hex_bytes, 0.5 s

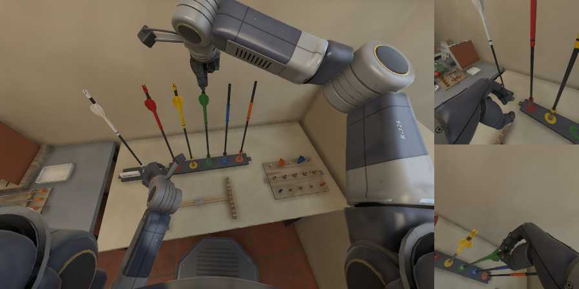R -44 289 440, 4 100 4, -5 -4 100, 1, tips 15 37 124, 23 54 125, 6 52 124, -11 43 56, -22 42 51. L -200 573 289, 12 89 45, 88 11 -46, 22, tips 16 -28 125, 24 -66 125, 7 -65 126, -10 -40 66, -21 -39 60. Base. Camera 789, 0 81 59, 100 0 0

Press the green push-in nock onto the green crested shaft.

8007FF758800800800FFF800800800800800800800800800800800800800800800801801800800800800C32800800800800800800800800800800800800800800800800800800
